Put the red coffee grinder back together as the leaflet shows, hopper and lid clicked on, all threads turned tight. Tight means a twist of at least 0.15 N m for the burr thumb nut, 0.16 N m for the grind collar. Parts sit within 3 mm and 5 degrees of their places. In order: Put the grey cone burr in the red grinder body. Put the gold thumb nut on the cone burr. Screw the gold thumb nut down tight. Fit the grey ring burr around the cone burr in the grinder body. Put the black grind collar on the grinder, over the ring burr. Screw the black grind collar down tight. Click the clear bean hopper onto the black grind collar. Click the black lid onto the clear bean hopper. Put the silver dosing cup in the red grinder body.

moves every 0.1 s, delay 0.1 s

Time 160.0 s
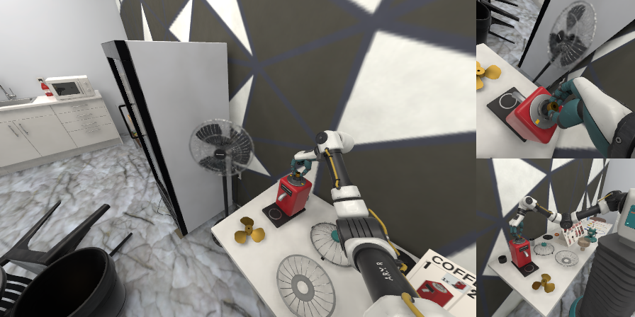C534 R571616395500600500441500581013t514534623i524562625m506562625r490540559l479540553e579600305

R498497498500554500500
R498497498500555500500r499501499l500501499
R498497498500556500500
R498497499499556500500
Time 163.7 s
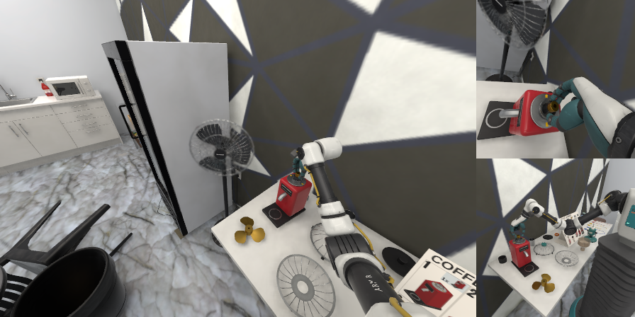C534 R571616396500600500472500596029t515525624i524569625m507569625r490540566l479539559e576605303

R500498500500447501500
R500497499500450501500
R499497499501456501500
R499497499501463500500
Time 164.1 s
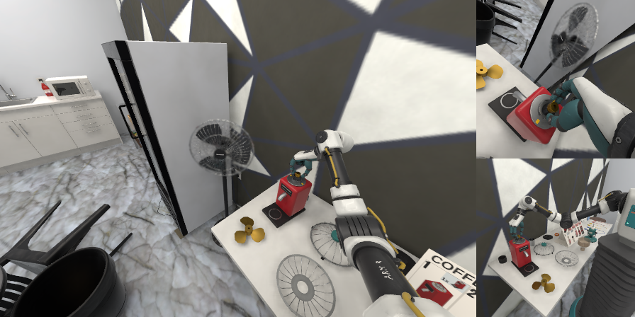C534 R571616396500600500422500562029t515525624i524569625m507569625r490540566l479539559e578596308

R499498499501468500500
R499497498500479500500
hold
hold
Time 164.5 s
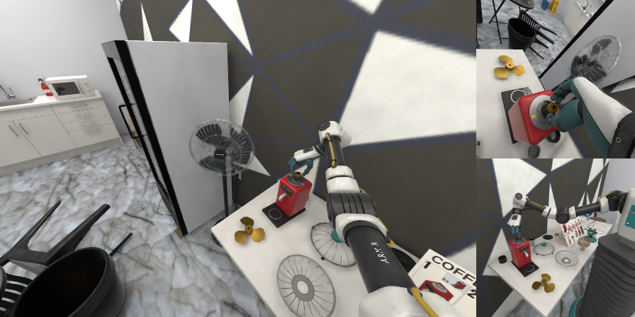C534 R571616396499600500404499529029t515525624i524569625m507569625r490540566l479539559e572582318

hold
Rt500509501i500496500m500495500
hold
Rt500504500i500496500m500494500
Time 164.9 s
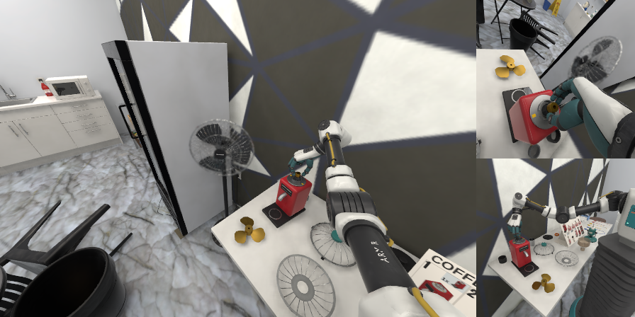C534 R571616396499600500404499529023t515529625i524567625m507566626r490540566l479539559e572583318

Rt500501500i500495500m500495500
Rm500500499
Rt500508498i500499499m499497498r500500499
Rt501514496i499498499m499495498r500500497l501500497
Rt501518494i499495498m499492497
